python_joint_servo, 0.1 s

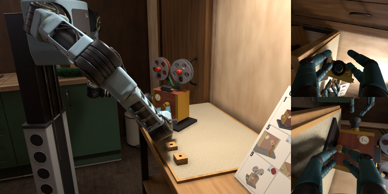R joints 66 38 -124 73 27 50 24, 441 -59 64, 8 97 -23, -10 23 97, 9, tips 18 -13 134, 19 12 130, -19 16 131, -19 -17 131. L joints -16 45 -71 119 -82 -83 -63, 300 172 93, 97 15 -20, 17 19 97, 37, tips 19 27 131, 19 -27 131, -19 -26 131, -19 27 131. Torso joints 827. Base. Camera 446 -983 456, -9 95 -31, 100 8 -5
right.servo_j([1.145, 0.665, -2.164, 1.280, 0.466, 0.867, 0.420])
right.gripper.move(0.009)
right.move_thumb(0.018, -0.013, 0.134)
right.move_index(0.019, 0.012, 0.130)
right.move_middle(-0.019, 0.016, 0.131)
right.move_ring(-0.019, -0.017, 0.131)
left.servo_j([-0.272, 0.791, -1.231, 2.080, -1.429, -1.440, -1.108])
left.gripper.move(0.037)
left.move_thumb(0.019, 0.027, 0.131)
left.move_index(0.019, -0.027, 0.131)
left.move_middle(-0.019, -0.026, 0.131)
left.move_ring(-0.019, 0.027, 0.131)
torso.move(0.827)
base.move(0.000, 0.000, 0.000)

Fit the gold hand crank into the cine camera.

right.servo_j([1.143, 0.656, -2.161, 1.270, 0.467, 0.867, 0.423])
right.gripper.move(0.000)
right.move_thumb(0.019, 0.003, 0.127)
right.move_index(0.019, -0.006, 0.122)
right.move_middle(-0.019, 0.017, 0.132)
left.move_thumb(0.019, 0.026, 0.131)
